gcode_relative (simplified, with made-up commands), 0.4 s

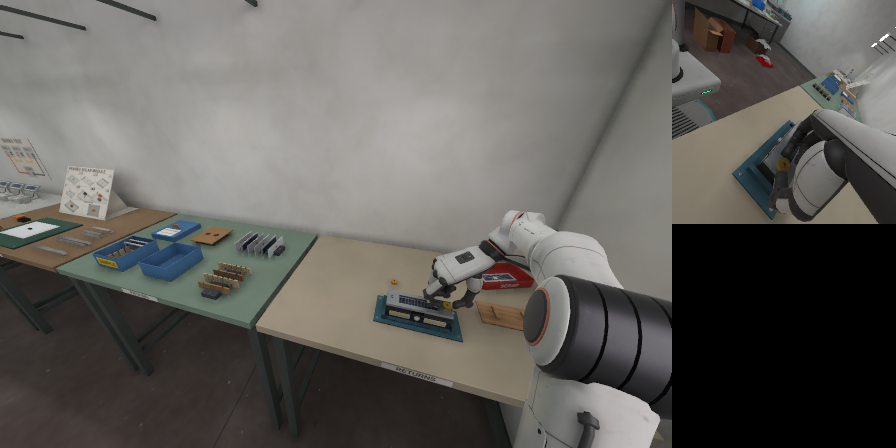R 554 -74 62, -1 5 -100, -14 99 5, 15, tips 24 41 154, 24 92 157, 9 62 105, -14 57 94, -30 56 84. Base. Camera 32 170 576, 88 14 -45, 15 -99 0

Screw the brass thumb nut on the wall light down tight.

G91 G1 X0.0 Y0.0 Z0.0 A0.0 B0.0 C0.0 S9.8
M100 (thumb) 0.1 -1.2 0.1
M100 (index) 1.3 -6.2 0.2
